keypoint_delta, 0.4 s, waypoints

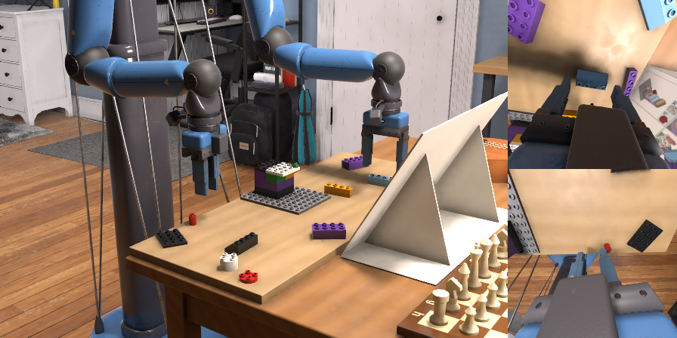R -103 468 1326, 0 100 1, -49 1 -87, 27. L 297 491 1535, 0 100 -1, 81 0 -59, 75. Base. Camera 561, 0 31 95, 100 1 0

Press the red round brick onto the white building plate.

R471523481497500498499499497 L500500500 B500500500
